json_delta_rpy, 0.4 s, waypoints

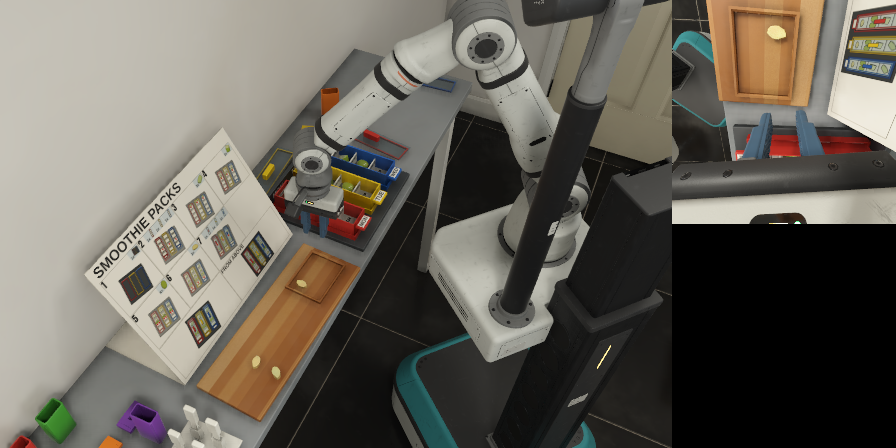R 241 439 945, 0 0 -100, 67 74 0, 26. Base. Camera -616 748 2003, 61 -25 -75, -38 -92 0

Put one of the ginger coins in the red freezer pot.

{"arm": {"position": {"x": -105.0, "y": 104.7, "z": -0.1}, "rotation": {"roll": 0.1, "pitch": 0.3, "yaw": 4.3}}}
